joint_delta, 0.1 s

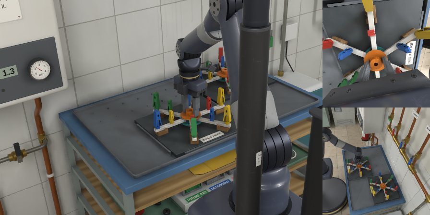R joints 9 31 91 0 58 -111, 482 -68 63, -1 1 -100, -98 -20 1, 38. Torso joints 491. Base. Camera -599 648 772, 77 -43 -47, -51 -86 -6

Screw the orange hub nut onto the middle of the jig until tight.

R499500499497502362462 B500500500
